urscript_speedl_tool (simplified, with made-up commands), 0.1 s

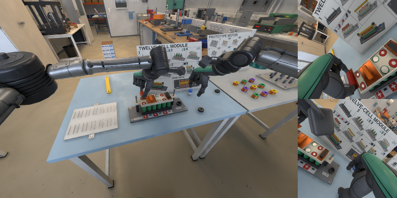R 204 292 389, -5 100 0, -25 -1 97, 33, tips 15 14 124, 15 79 125, 6 44 74, -10 40 66, -21 39 59. L -33 318 399, -26 96 -6, 25 0 -97, 21, tips 14 -22 124, 14 -71 125, 6 -45 63, -10 -43 56, -22 -42 51. Base. Head 6 35. Camera 450, -1 67 74, 100 1 0

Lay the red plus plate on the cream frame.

right: speedl(in_tool([0.000, 0.000, 0.000, 0.00, 0.00, 0.00]), a=5)
right: rq_move(167)
right: set_thumb([0.000, 0.000, 0.000])
right: set_index([0.000, 0.000, 0.000])
right: set_middle([0.000, 0.000, 0.000])
right: set_ring([0.000, 0.000, 0.000])
right: set_little([0.000, 0.000, 0.000])
left: speedl(in_tool([0.019, 0.009, 0.071, 0.00, 0.00, 0.00]), a=5)
left: rq_move(239)
left: set_thumb([0.000, 0.000, 0.000])
left: set_index([0.000, 0.000, 0.000])
left: set_middle([0.000, 0.000, 0.000])
left: set_ring([0.000, 0.000, 0.000])
left: set_little([0.000, 0.000, 0.000])
set_base([0.000, 0.000, 0.00])
set_head([0.00, 0.00])
